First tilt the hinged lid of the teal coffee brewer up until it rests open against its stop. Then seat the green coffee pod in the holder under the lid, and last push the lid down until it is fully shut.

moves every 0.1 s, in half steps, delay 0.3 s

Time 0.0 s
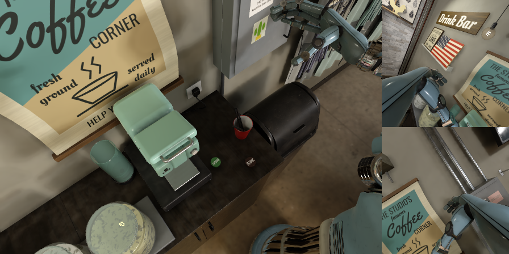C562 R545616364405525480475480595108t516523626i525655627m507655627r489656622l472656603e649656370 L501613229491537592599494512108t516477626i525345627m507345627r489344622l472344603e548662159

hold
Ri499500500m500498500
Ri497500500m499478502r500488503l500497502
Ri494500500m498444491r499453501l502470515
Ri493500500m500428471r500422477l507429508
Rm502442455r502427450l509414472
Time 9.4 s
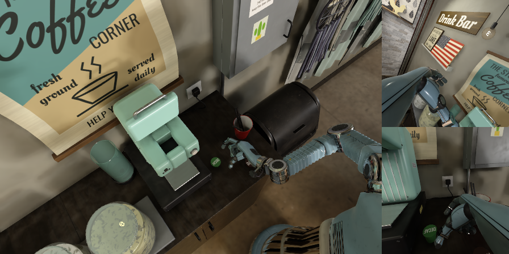C562 R516780357436575482473500596044t516542627i516636627m507569581r491563572l480561563e625748358 L501613229491537592599494512108t516477626i525345627m507345627r489344622l472344603e548662159

hold
R484510497t500505500i500495500
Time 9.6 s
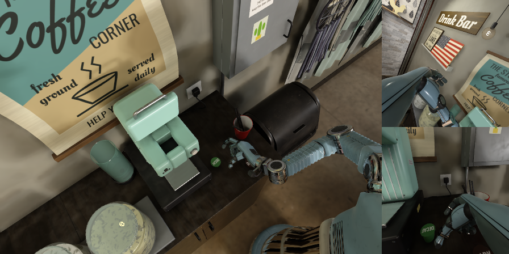C562 R517781357436575483474500597044t516542627i516636627m507569581r491563572l480561563e625748358 L501613229491537592599494512108t516477626i525345627m507345627r489344622l472344603e548662159

R470520491
R460528488t500505500i500495500
R458530489t500505500i500495500m500499500
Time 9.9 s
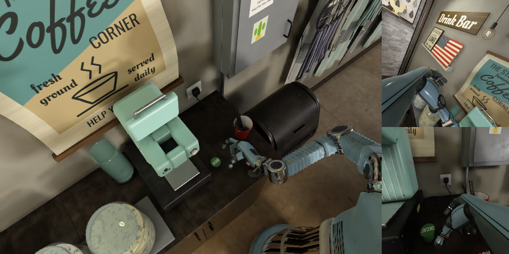C562 R516781357436575483474500597044t516542627i516636627m507569581r491563572l480561563e625748358 L501613229491537592599494512108t516477626i525345627m507345627r489344622l472344603e548662159

R463526489t499505500i500495500
R470522491499500498500t499505500i500495500e467508490
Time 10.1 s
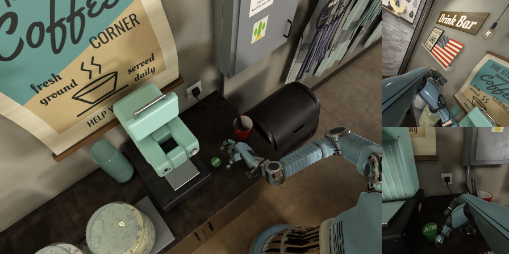C562 R513783356436575483474500597039t517545628i516632627m507570581r491563572l480561563e622750357 L501613229491537592599494512108t516477626i525345627m507345627r489344622l472344603e548662159

R484512495t499505500i500495500
R495504497t500505500i500495500
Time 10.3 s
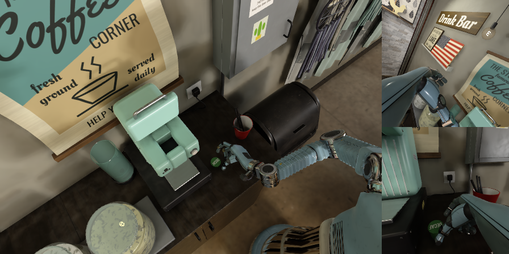C562 R508786355436575483474500597035t517548628i516629627m507570581r491563572l480561563e617752354 L501613229491537592599494512108t516477626i525345627m507345627r489344622l472344603e548662159

Rt500505500i500495500
Ri500495500
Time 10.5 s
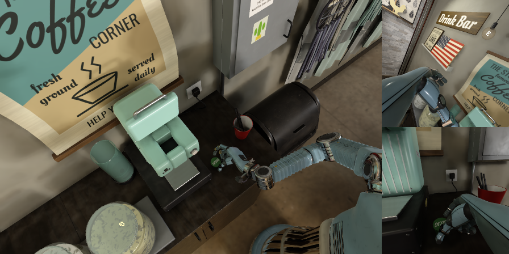C562 R505789354437575483474500597031t517551628i516626627m507570582r491563572l480561563e614753353 L501613229491537592599494512108t516477626i525345627m507345627r489344622l472344603e548662159

Rt499504500i500495500
Rt499504499i500495500
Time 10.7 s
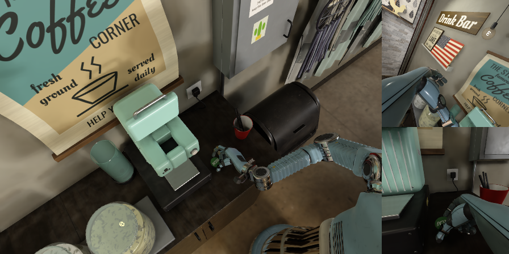C562 R504789354437576483474500597027t517553628i516623627m507570582r491563572l480561563e613753353 L500613229491537592599493512108t516477626i525345627m507345627r489344622l472344603e548662159

Rt499499500i500499500
Rt499501500i500497500m500499499r499500499l500500499
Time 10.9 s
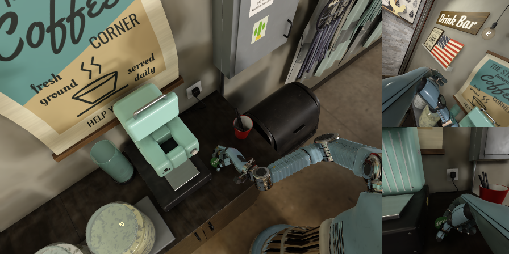C562 R504789354437576483474500597023t517555628i516620627m507570582r491563572l480561563e613753353 L501613229491537592599494512108t516477626i525345627m507345627r489344622l472344603e548662159

Rt500504500i501494499m500499496r500499496l501500496
Rt500507500i501492499
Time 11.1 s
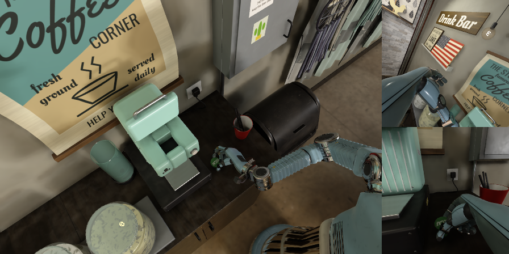C562 R504789354437576483474500597022t517555628i516617627m507570582r491563572l480561563e613753353 L501613229491537592599494512108t516477626i525345627m507345627r489344622l472344603e548662159

R500494500m500499496r500500496l501500496
R500474500t500508499i501492499m500499496r500500496l501500497
R504448499501500502500r499500496l501500497
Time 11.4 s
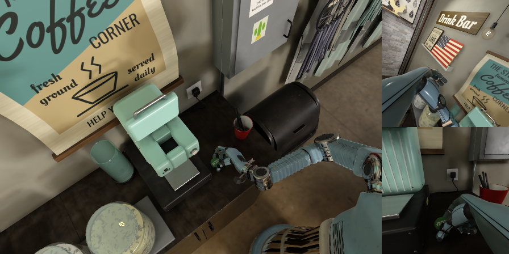C562 R504789354437576483474500597020t517556628i517616627m507569580r491562569l479561560e613753353 L501613229491537592599494512108t516477626i525345627m507345627r489344622l472344603e548662159

R511424490504504505500m501499496r499500496l500500497e495492510
R521408482506510506500t499506500i500491499m501499496r499500496l500500497e489496504
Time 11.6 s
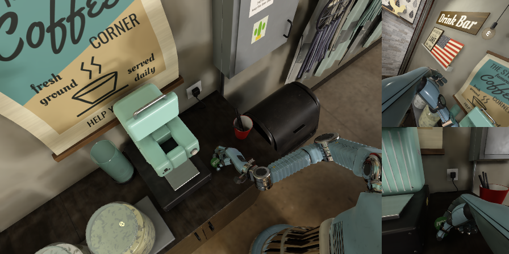C562 R504788354437576483474500597019t517557628i517616627m507569580r491562567l480561558e613753353 L501613229491537592599494512108t516477626i525345627m507345627r489344622l472344603e548662159

R528402476509512508500e485504492
R530402471510514509500i501490499m500499496r500501497l500501497e480508485
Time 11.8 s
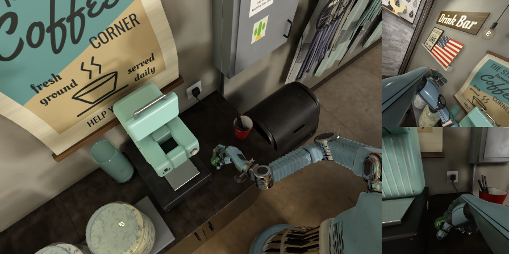C562 R505784354437575483474500597018t517558627i517616627m506569579r491562565l480561556e613752354 L501613229491537592599494512108t516477626i525345627m507345627r489344622l472344603e548662159

R532404470510516511500e471512478
R530404469510516511500e468526456
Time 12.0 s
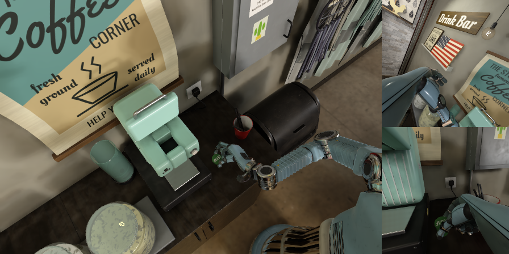C562 R508771352434574488479496598018t517558628i516616627m507569578r491561563l479561554e611752354 L501613229491537592599494512108t516477626i525345627m507345627r489344622l472344603e548662159

R523402469508514510500m501499496r499501498l501501498e461538429
R515400470506514506500e447536412
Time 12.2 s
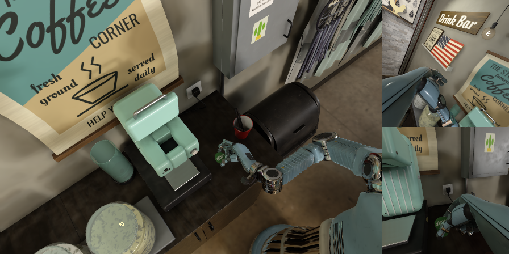C562 R511760349430572494484492598018t517558628i516616627m506569578r491562561l478562553e609753352 L501613229491537592599494512108t516477626i525345627m507345627r489344622l472344603e548662159

R507400470504512505500e428526404
R496398470501512504500m501499496r500502499e409512398
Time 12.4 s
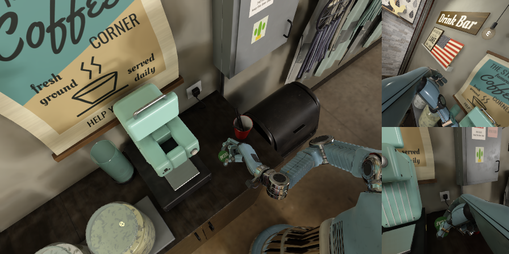C562 R514750346428569501490488599018t517558628i516616627m506569577r491562560l478562552e605757344 L501613229491537592599494512108t516477626i525345627m507345627r489344622l472344603e548662159

R486398471500510500500e390490404
R476398472497508499500e384468400
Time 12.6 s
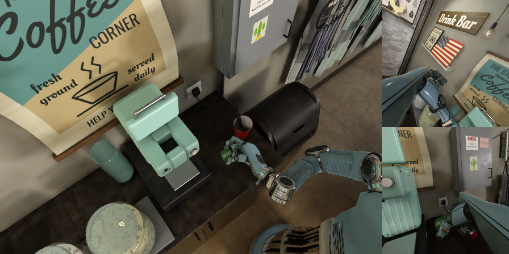C562 R515741343427568504493487599018t517558628i516616627m507569577r490562559l478563551e601759340 L501613229491537592599494512108t516477626i525345627m507345627r489344622l472344603e548662159

R468400475494508496500e385452389
R464404474492506494500e391432389
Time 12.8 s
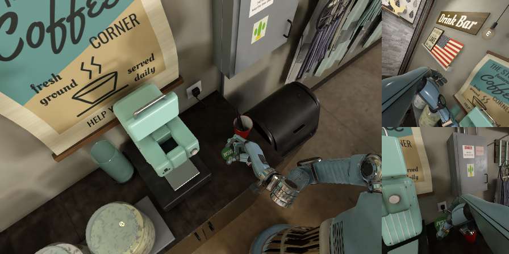C562 R515730340426567507498486599018t517558628i516616627m507568577r490563558l478563551e592760329 L501613229491537592599494512108t516477626i525345627m507345627r489344622l472344603e548662159

R457404472491504492500e399416401
R452406476491504492500e409404417
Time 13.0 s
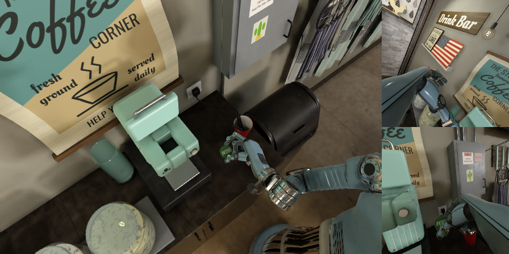C562 R512716337427568509501488599018t517558628i516616627m507568577r491564558l478563550e573754312 L501613229491537592599494512108t516477626i525345627m507345627r489344622l472344603e548662159

R443412481492504494500e423400439
R431422489492506494500e435404465
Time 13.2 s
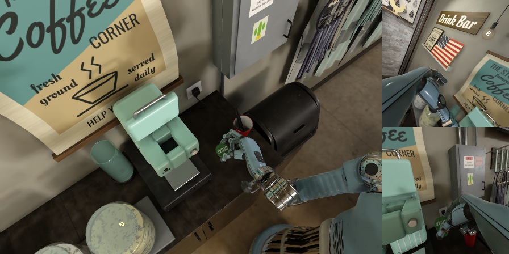C562 R509709335429570508502491600018t517558628i516616627m507568577r491564558l478563550e567750306 L501613229491537592599494512108t516477626i525345627m507345627r489344622l472344603e548662159

R416444501e448420503
R403468513497504499500e460440530
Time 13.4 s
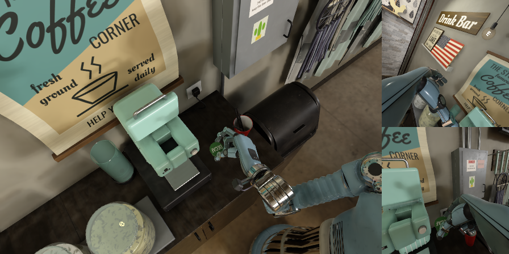C562 R504699332432573506503495600018t517558628i516616627m507568577r491564558l478563550e556739297 L501613229491537592599494513108t516477626i525345627m507345627r489344622l472344603e548662159

R398492524498504501500e470454548
R402508529501504502500e480466547
